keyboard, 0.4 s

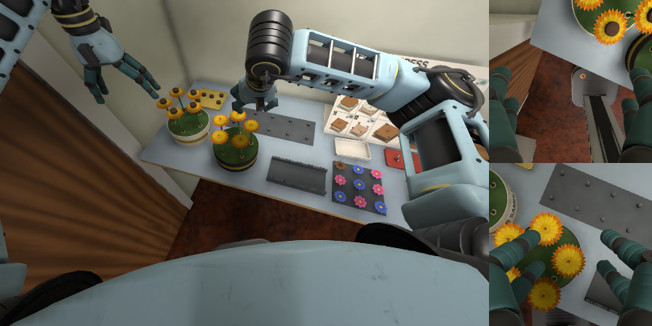R 24 316 385, -6 86 50, 99 -1 12, 58, tips 19 -37 131, 19 37 131, -19 37 131, -19 -37 131. L -299 270 370, 0 100 0, 99 0 14, 112, tips 19 66 131, 19 -66 131, -19 -66 131, -19 66 131. Base. Camera 550, 0 86 51, 100 0 0

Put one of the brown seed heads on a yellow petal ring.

R> d1 s1 x1 L> r1 s1 B 14 5 -3.3
